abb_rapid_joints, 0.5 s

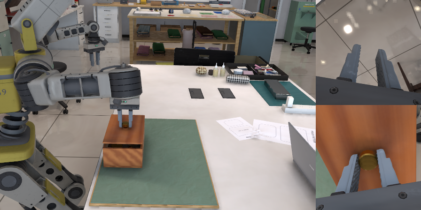R joints 103 37 -108 120 -86 76 10, 357 -112 139, 0 0 -100, -94 33 0, 27. L joints 114 92 -104 92 90 -100 -66, 343 541 204, 0 0 -100, -91 -42 0, 25. Torso joints 358. Base. Camera 110 -1136 693, 32 85 -41, 94 -34 3
T_ROB_R: MoveAbsJ [103.5,37.1,-107.9,120.5,-85.7,76.2,10.4], vmax, fine, tool0;
T_ROB_R: g_MoveTo 27.1;
T_ROB_L: MoveAbsJ [114.0,92.1,-103.7,91.8,89.5,-100.3,-65.7], vmax, fine, tool0;
T_ROB_L: g_MoveTo 25.1;
Set_torso [358.5];
Set_base [0.0,0.0,0.0];

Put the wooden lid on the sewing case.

T_ROB_R: MoveAbsJ [102.6,36.7,-108.1,119.2,-84.4,76.7,9.2], vmax, fine, tool0;
T_ROB_R: g_MoveTo 17.3;
T_ROB_L: MoveAbsJ [114.0,92.2,-103.7,91.8,89.5,-100.2,-65.7], vmax, fine, tool0;
